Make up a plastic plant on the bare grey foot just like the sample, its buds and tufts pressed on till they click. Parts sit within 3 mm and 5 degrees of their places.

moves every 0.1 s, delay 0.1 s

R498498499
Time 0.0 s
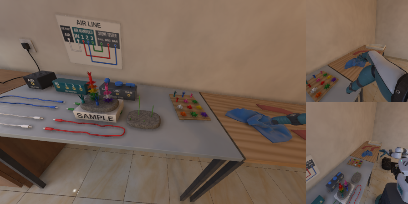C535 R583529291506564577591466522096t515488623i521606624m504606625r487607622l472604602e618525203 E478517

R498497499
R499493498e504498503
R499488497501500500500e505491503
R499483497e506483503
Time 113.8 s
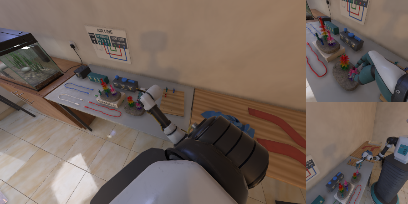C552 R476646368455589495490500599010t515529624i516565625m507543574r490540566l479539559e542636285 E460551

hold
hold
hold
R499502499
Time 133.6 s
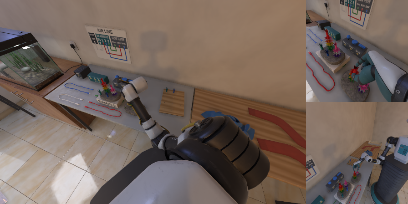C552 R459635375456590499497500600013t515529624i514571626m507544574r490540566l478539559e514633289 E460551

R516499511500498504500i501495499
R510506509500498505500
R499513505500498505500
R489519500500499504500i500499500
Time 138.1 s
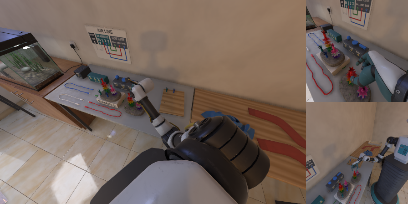C552 R464640380447585497494500600026t515519624i515575626m506544573r490540566l478540559e527633293 E460551

R551504515500512499500
R554508517500512499500
R553510517500512499500
R553510517500512500500
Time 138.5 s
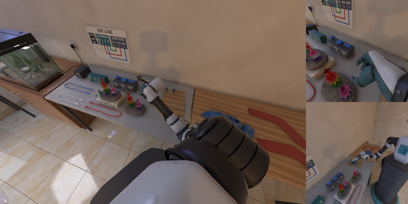C552 R483642387448585505510500600026t515518624i515576626m506544574r490540566l479539559e546631296 E460551

R552510517500512500500
R553510517500512499500
R553509518500513499500
R553509518500513499500
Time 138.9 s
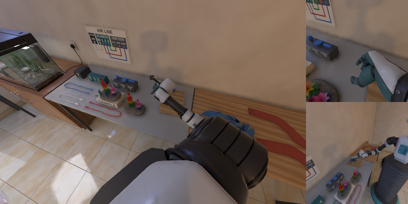C552 R504647394450586513526500597026t515518624i515576626m506544574r490540566l479539559e567623299 E460551

R553508518500512500500
R553508517500512499500
R553509518500512499500
R552511518500512499500
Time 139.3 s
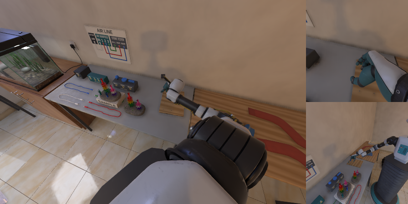C552 R525651401453586521541500591026t515518624i515576626m506544574r490540566l479539559e582610301 E460551

R552513518500512499500
R552515518500512499500
R549517517500512499500
R541518515500511500500
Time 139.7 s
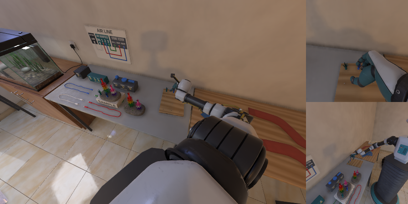C552 R545656409458586528555500584026t515518624i515576626m506544574r490540566l479539559e588603303 E460551

R529517512500510500500
R516513508500507499500
R506509504500505499500
R501503502
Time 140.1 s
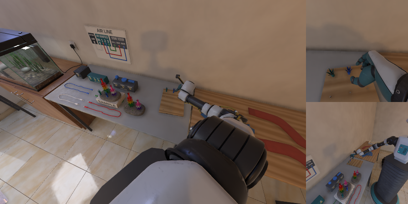C552 R556663414461586532564500577026t515518624i515576626m506544574r490540566l479539559e585606303 E460551

hold
hold
hold
R492514506t500506500i500492500
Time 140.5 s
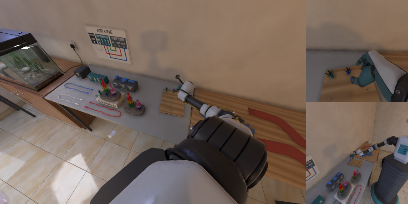C552 R556664414462587533565500576026t515518624i515576626m506544574r490540566l479539559e583608303 E460551

R485528512t500512500i500486500
R483532512t500512500i500486500
R488523508t500511500i500492499
R494512503t500504500i500496499
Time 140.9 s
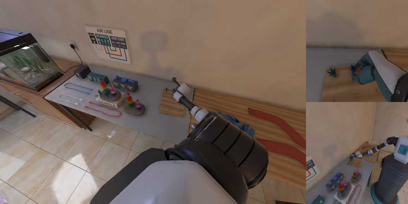C552 R552673418462587532565500576008t515529624i515562626m506544574r490540566l479539559e571616304 E460551

Rt500503499i501493498m500500498r500501498l500500499
Rt500504500i500497500m500499500r500501500l500500501
Rt500503499i500498499r500500499l500499500
Rt500505499i500498499m500500498r500500498l500500498
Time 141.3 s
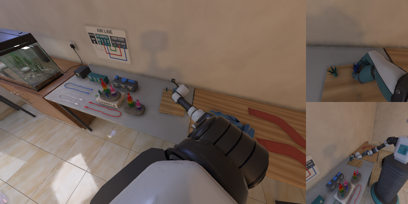C552 R551676419462587533565500576002t515533625i516558625m506543574r490541565l479539559e567618305 E460551

Rt501505499i501495499m500500497r500500497
Rm500500497r500500497l501500497
Rm500500497r500500497l500501498
Rt500505499m500500497l500501498
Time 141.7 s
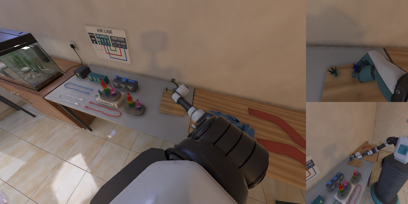C552 R551676419462587533565500576001t515534625i516558625m506543571r490540562l479539556e567618305 E460551

Rm500500497r499501498
hold
hold
R499494499
R499489499
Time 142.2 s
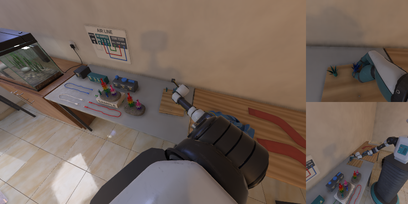C552 R551676419462587533565500576001t515534625i516558625m506544568r490541560l478540555e567618305 E460551

R499482499
R500477497500501500500
R498472485499505499500
R496471471499509498500
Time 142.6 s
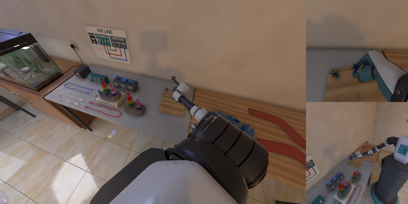C552 R551669418462587533566500575001t515535625i516558625m506544568r490541560l478540555e571616305 E460551

R493469457498513498500
R492469451498515498500
R492473454497515498500
R494479464497512498500
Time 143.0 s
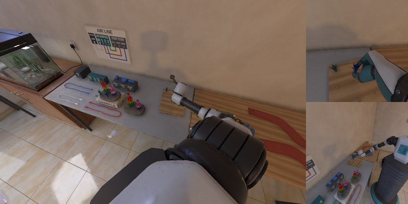C552 R549658403471588537578499562001t515535625i516558625m506544568r490541560l478540555e583610300 E460551

R496487477498508499500
R497492488499505500500
R498496495499502500500
hold
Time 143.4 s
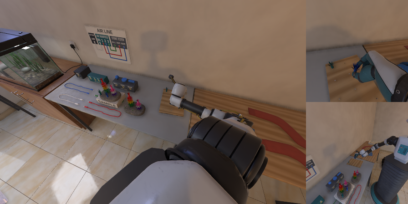C552 R548654395476589538584500554001t515535625i516558625m506544568r490541560l478540555e588606298 E460551

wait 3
R499499500
R499499501
hold
hold
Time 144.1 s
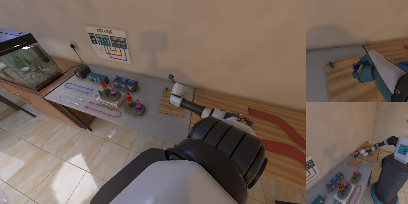C552 R548654394476589538584500554001t515535625i516558625m506544568r490541560l478540555e588606298 E460551

Rt501504498l500500499
hold
hold
B501501499
